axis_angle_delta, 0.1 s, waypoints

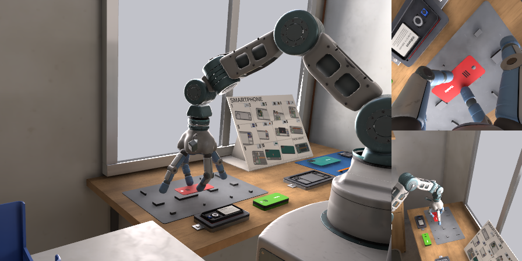R 535 7 815, 1 0 -100, 100 -2 1, 27, tips 0 -22 158, 106 0 151, 0 24 158, -107 0 150. Camera -175 596 1162, 76 -62 -21, -62 -78 5

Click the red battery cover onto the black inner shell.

position: -9.7 0.6 -0.2; rotation: -0.06 0.55 -0.83 0.6; gripper: 1.2; thumb: 0.0 0.5 -0.2; index: 0.0 0.0 0.0; middle: 0.0 -0.7 -0.3; ring: -0.1 0.0 -0.1
